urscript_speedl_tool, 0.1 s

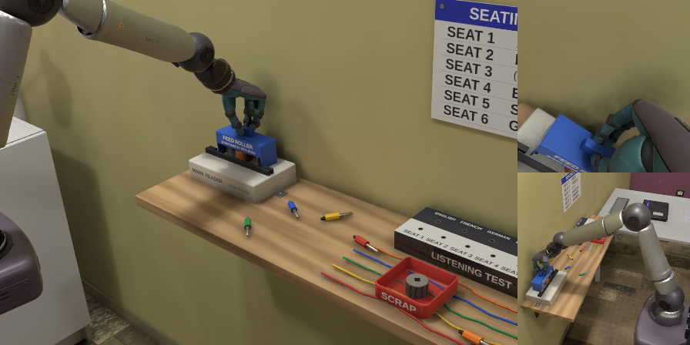R -75 584 1371, 2 100 1, 73 -2 68, 7, tips 16 36 124, 24 57 126, 7 58 125, -10 43 56, -22 42 51. Base. Camera 701, -3 45 89, 100 8 0

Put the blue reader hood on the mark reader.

speedl(in_tool([0.001, -0.003, -0.018, 0.00, 0.00, 0.00]), a=5)
rq_move(231)
set_thumb([0.000, -0.043, 0.006])
set_index([0.008, 0.033, 0.006])
set_middle([0.004, 0.032, 0.006])
set_ring([0.000, 0.000, 0.000])
set_little([0.000, 0.000, 0.000])
set_base([0.000, 0.000, 0.00])
